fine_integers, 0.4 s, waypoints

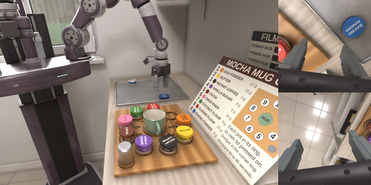R 345 -59 330, 0 0 -100, 0 100 0, 94. L 317 497 99, 1 0 -100, -13 99 -1, 68. Base. Camera 893 -67 436, -74 54 -41, 61 79 -5
34521,-5854,32988,5,-31391,14,9400,31706,49722,9910,-2028,31241,-73,6796,0,0,0

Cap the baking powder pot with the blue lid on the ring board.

34446,-5869,33003,2,-31398,13,9400,27738,56062,7925,-1703,31305,70,6796,1,-5,-1
